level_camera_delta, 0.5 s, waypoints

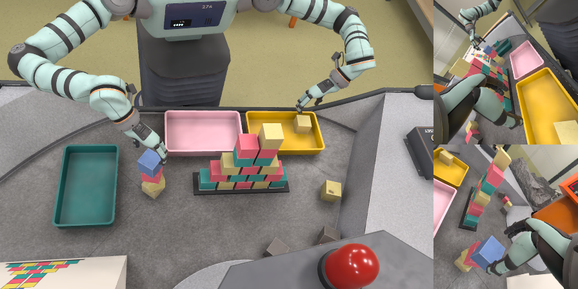R -73 798 467, 0 100 0, 87 0 -49, 68, tips 12 -1 104, 18 79 105, 3 80 106. L 400 826 691, -1 100 -1, 89 2 45, 58, tips 13 -4 104, 18 -75 105, 3 -75 105. Base. Camera 1031, 11 84 53, 99 -13 0

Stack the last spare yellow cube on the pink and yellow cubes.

R500500500500500500499t500500500i500500500m500500500 L548623556502551499501t500500500i500500500m500500500 B500500500
